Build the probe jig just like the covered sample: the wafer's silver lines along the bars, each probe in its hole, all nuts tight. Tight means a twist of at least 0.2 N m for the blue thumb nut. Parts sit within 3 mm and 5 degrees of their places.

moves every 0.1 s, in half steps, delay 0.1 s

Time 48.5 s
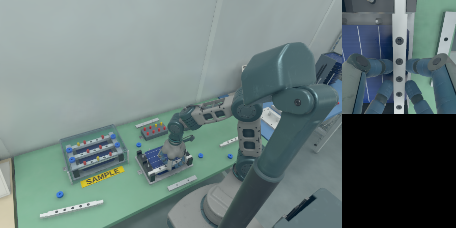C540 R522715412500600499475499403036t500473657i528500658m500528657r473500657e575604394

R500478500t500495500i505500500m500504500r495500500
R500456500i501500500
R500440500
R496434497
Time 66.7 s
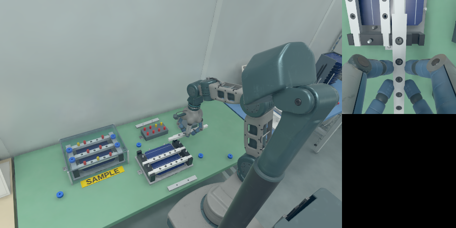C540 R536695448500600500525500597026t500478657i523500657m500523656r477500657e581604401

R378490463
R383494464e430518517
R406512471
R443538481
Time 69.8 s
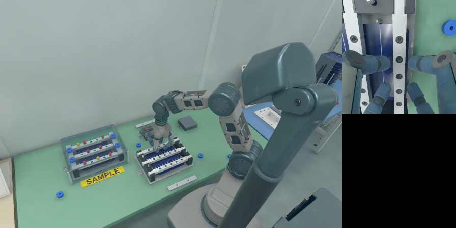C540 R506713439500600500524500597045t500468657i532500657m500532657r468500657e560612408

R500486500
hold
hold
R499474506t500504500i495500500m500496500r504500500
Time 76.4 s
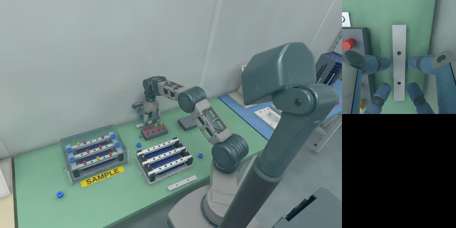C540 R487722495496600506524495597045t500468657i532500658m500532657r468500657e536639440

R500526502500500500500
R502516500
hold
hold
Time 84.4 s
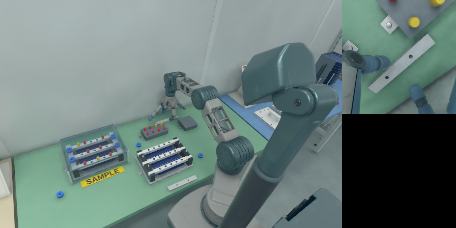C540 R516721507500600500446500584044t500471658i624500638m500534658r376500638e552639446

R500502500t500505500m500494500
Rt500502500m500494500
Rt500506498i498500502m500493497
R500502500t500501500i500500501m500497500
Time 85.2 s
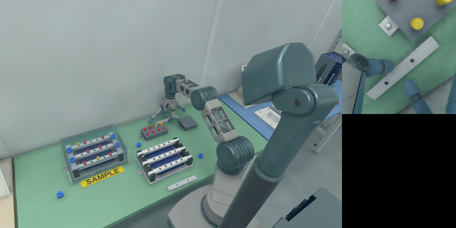C540 R517725507500600500446500584030t500475657i624500638m500524658r376500638e551640446

R500514500
hold
hold
Rt500504500m500496500
hold
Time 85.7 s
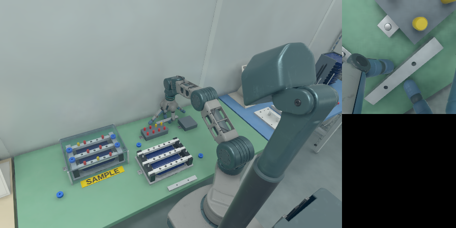C540 R517727507500600500446500584029t500476657i624500638m500524657r376500638e551641447

Rt500504500m500496500
Rt500504500m500496500
Rt500504500m500496500
Rt500504500m500496500
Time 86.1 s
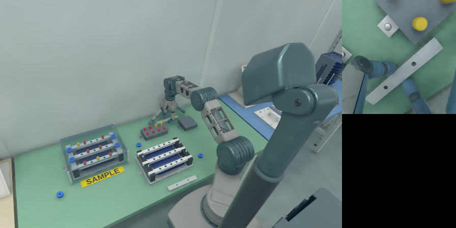C540 R517727507500600500446500584020t500481657i624500638m500520657r376500638e551641447

Rt500501499m500497499
R500504500t500504497i498500502m500493496r502500502
Rt500507496i494500506m500488494r506500505
Ri493500506r507500506
R500490498i493500506r507500506
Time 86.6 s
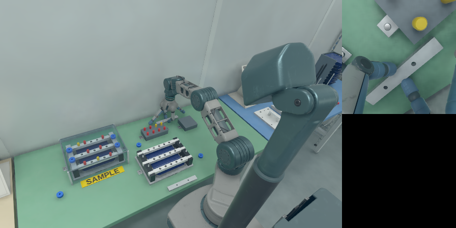C540 R517727507500600500446500584017t500482657i621500641m500518657r380500641e551641447

R500470498i493500505r507500505
R500450500i493500505r507500505
R500440500i493500505r507500505e505484493
R502436498500498500500i493500505r507500505
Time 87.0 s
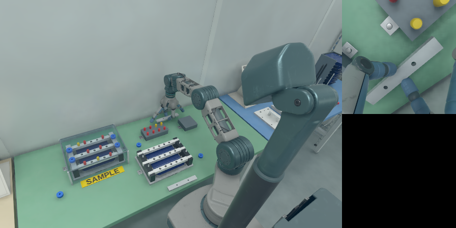C540 R517720506500600500446500584017t500482657i612500647m500518657r388500648e552638446

R503434494500496500500i493500505r507500505
R510438469500480500500i495500503r504500502
R520446431500454500500i499500501r501500500
R532454397500434500500
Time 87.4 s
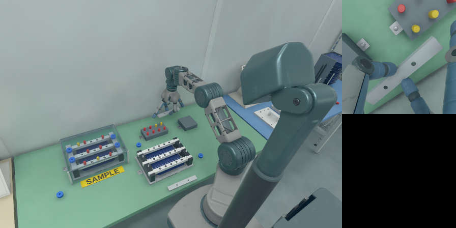C540 R519706500500600501433499574017t500482657i605500653m500518657r395500652e557629439

R538464380498422498500r503500501
R539472374498418498500i502500499r505500503
R539474372498416498500i503500498r506500503e565448405
R540474370498416500500
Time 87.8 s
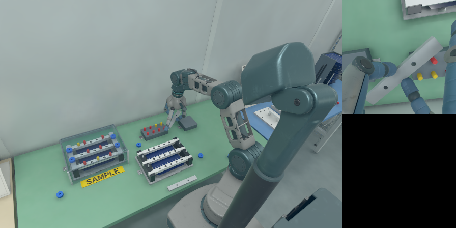C540 R526700474500600501403500526017t500482657i608500651m500518657r399500654e570615419

R538474370498416500500
R537478375498416498500r503500501
R537482376498418498500
R530504400498434498500
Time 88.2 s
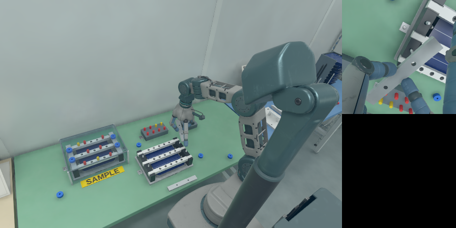C540 R534695447499600502406500466017t500482657i609500650m500518657r403500656e583605399

R519534439498460498500
R507552475496482499500
R501552492
R502536498
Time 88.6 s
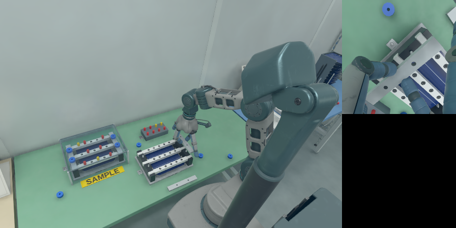C540 R537702439500600500414500449017t500482657i609500650m500518657r403500656e585604395

R500518500
R500504500
hold
hold
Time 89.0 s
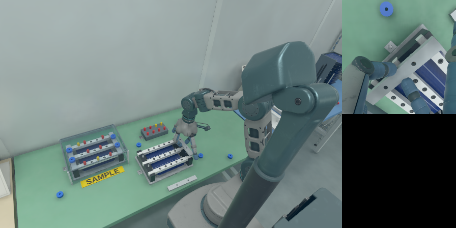C540 R537706439500600500414500449017t500482657i609500650m500518657r403500656e583605397

R500504500
R500510500500500502500
R500514500
R502516500
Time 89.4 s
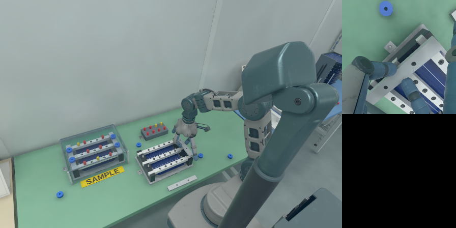C540 R537707439499600500414499449017t500482657i609500650m500518657r403500656e583605397

R500516500
R500514500
R500508500
R500504500
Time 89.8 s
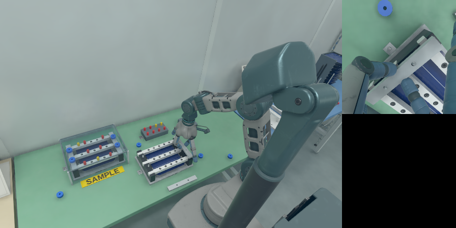C540 R537710439499600500414499449017t500482657i609500650m500518657r403500656e582606398

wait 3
R498502502
R498502500
R498502498
R500502498
hold
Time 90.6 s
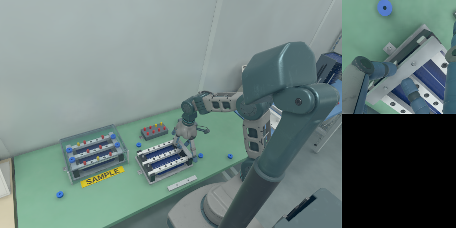C540 R537710439499600500414499449017t500482657i609500650m500518657r403500656e582606398

R502502500
hold
hold
R500498502
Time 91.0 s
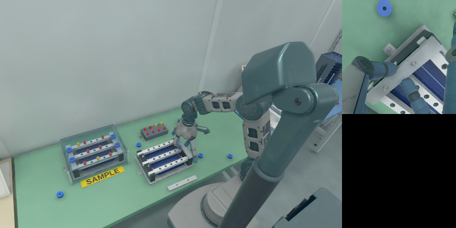C540 R537711439499600500414499449017t500482657i609500650m500518657r403500656e582606398

R498500502
R498500502
R498500500
hold
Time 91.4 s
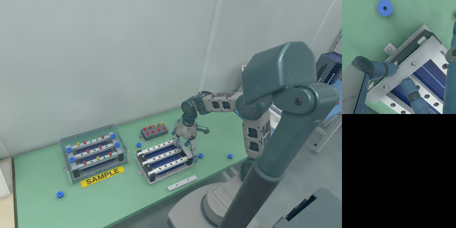C540 R537711439499600500414499449017t500482657i609500650m500518657r403500656e582606399

hold
R500504500
hold
R500504500
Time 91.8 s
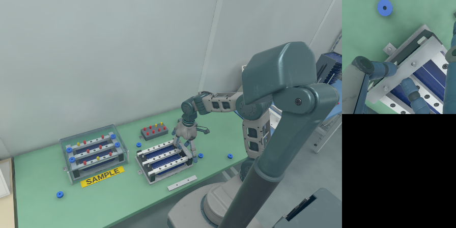C540 R537711439499600500414499449017t500482657i609500650m500518657r403500656e582606399

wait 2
Rt500505498m500492496
Rt500502500m500497499
Rt500499500m500501500
Rt500497500m500503500
Rt500495500m500505500
R500498500t500496500
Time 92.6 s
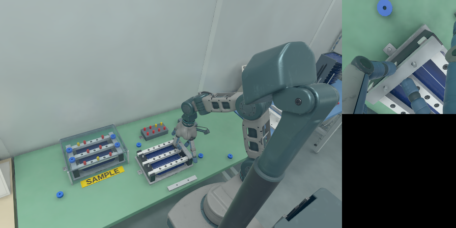C540 R537712439499600500414499449020t500480657i609500650m500520657r403500656e582606399

R500480500t500498500
R500458498t500499500i504500497m500502500r492500496e518496482
R500440496500498500500t500499500i507500495m500502500r483500490
R501436490500490500500i510500492r482500489
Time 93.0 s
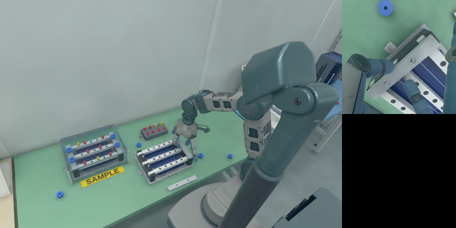C540 R537706439499600500414499449028t500476657i611500649m500524657r400500654e585605396

R500452468500464500500t500499500i509500492r483500489
R501474441500440500500i508500493r487500491
R501492425500426498500
R501502423500420498500i503500497r496500496
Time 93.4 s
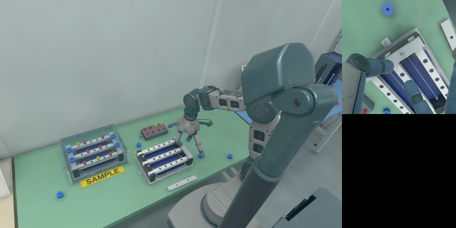C540 R537697432499600500429499430031t500475657i620500641m500525657r381500642e589603391

R501508423500418498500i502500498
R500510421500420500500r498500498
R500508421500420500500e519494475
R503508423500420498500r499500499e518494486
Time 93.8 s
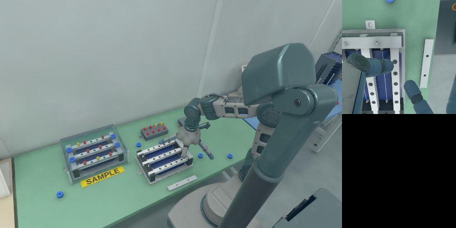C540 R537699416499600501480500402031t500475657i624500638m500525657r377500639e594601385

R503512423500420498500e518496500
R499522430498426500500
R500542450498448500500
R501562472498472500500
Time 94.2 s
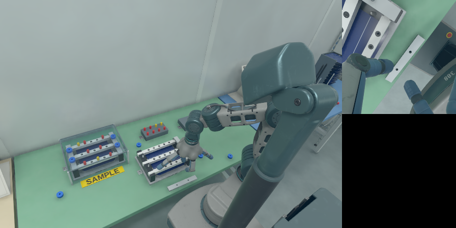C540 R537703399499600500541501409031t500475657i624500638m500525657r376500638e597600384

R501570490
R500566498500498500500e452508504
R500556500e456508501
R500546500e464508504
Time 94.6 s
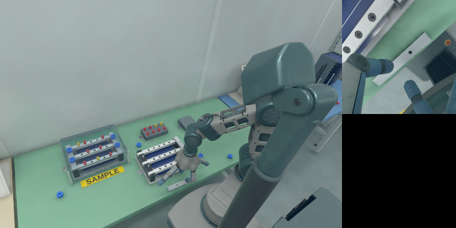C540 R537717396500600500548500413031t500475657i624500638m500525657r376500638e587601386

R500526502
hold
hold
hold
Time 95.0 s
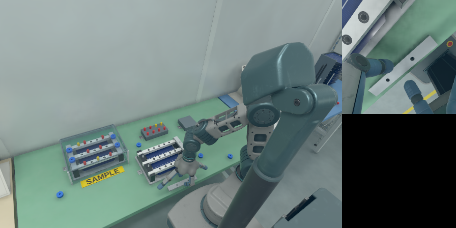C540 R537721396500600500548500412031t500475657i624500638m500525657r376500638e584602386

hold
R500514500t500502499i499500501m500497499r501500501
R500526500t500505498i496500504m500492497r503500503
R498528500t500501500i499500500m500497499r501500500
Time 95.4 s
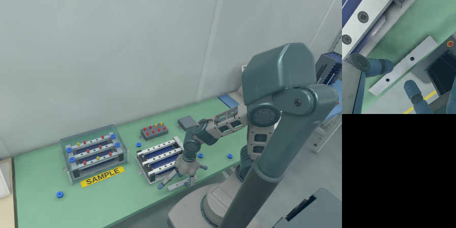C540 R537722396500600500548500412030t500475657i624500638m500525657r376500638e583602387

R500524500t500503499i497500502m500494498r502500501
R500516500t500497502i502500498m500504502r498500498
hold
R500500500m500505502
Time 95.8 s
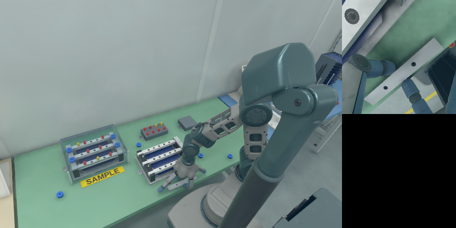C540 R537727396500600500548500412022t500479656i621500640m500520655r378500640e579604388

Rt500497501m500504501
Rt500497501m500504501
Rt500503501m500497501
Rm500497501
Rt500504500m500495500
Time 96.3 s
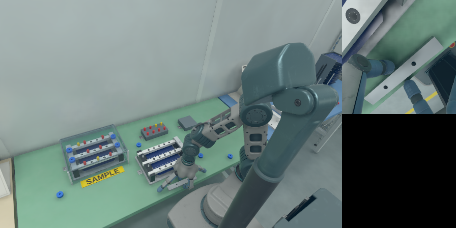C540 R537727396499600500548501412028t500478657i624500638m500524657r376500638e579604388

Rt500506500m500500499
hold
Rt500505500
Rt500505500
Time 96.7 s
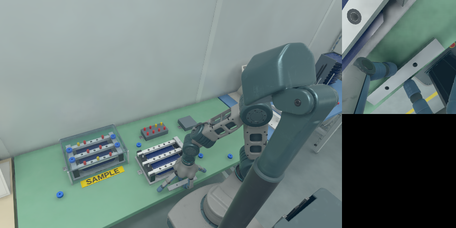C540 R537727396499600501548501412021t500484658i624500638m500524658r376500638e579603388

Rt500505500
Rt500502499m500494498r501500501
Rt500504497i496500504m500489496r505500505
Rt500506495i493500506m500485493r507500506
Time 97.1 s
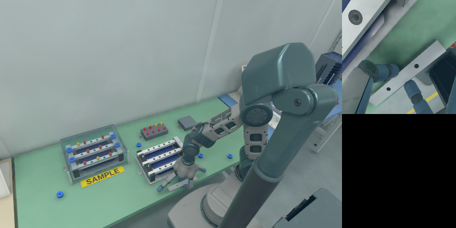C540 R537727396499600501548501412019t500487658i624500638m500525658r376500638e579603388

Rm500486494r507500506
R502490500i493500505r507500505
R500470500i493500505r507500505
R500454500t500507497i493500505r507500505
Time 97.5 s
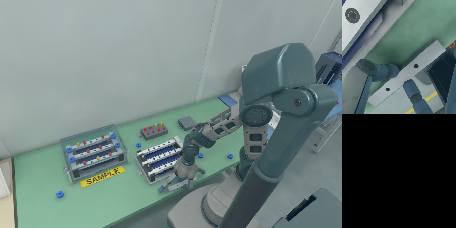C540 R537727396500600500548500412017t500487656i617500644m500523657r383500644e579603388

R500446500i493500505r507500505
R500442500i493500505r507500505
R500442500i493500504r507500504
R498444500i494500504r506500503e537496487
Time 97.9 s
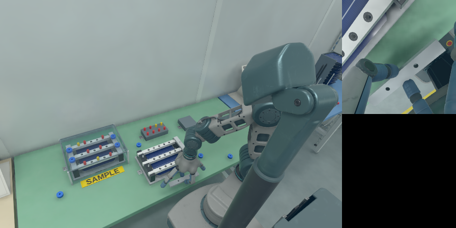C540 R537716396499600500548501412017t500486657i608500650m500522657r392500650e589601386

R498444500e533496486
R490440503500508498500i496500502r505500502e526498497
R477440509500522498500i499500500r505500503e512498513
R454452516500542498500e483500524
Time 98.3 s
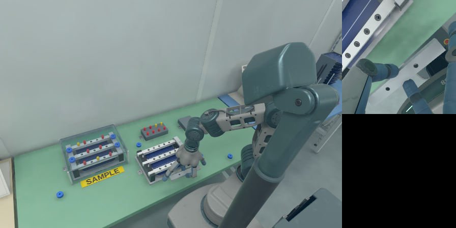C540 R536703396499600500546501411017t500486657i602500654m500522657r398500654e597600384

R432476523500564500500i499500500e445500527
R419494526500578500500i497500501
R415498529500582500500
R415498529500582500500i497500501r499500499
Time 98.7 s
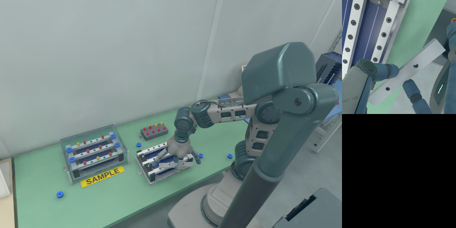C540 R524697401500600500506500400017t500486657i600500654m500522657r402500656e588600389

R415498529500582500500
R415498529500580502500
R415498529502580502500r501500500
R423508526502576502500
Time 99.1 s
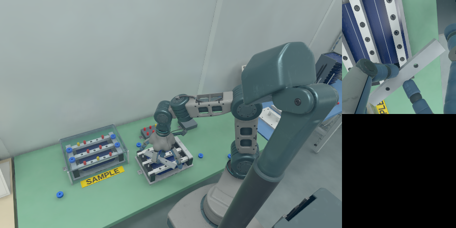C540 R504697408501600500442500418017t500486657i597500655m500522657r401500655e567604395

R432526523500564502500
R454540516500544502500e451526512
R479544507500522502500e468522506
R496534500e486512502
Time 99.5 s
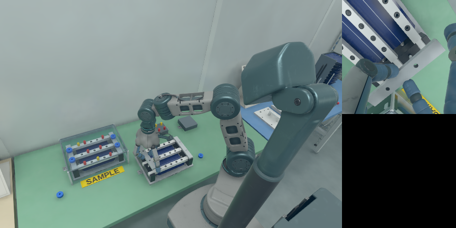C540 R492701412501600500416501446017t500486657i597500655m500522657r403500656e556608398

R502516500e496504500
hold
hold
hold
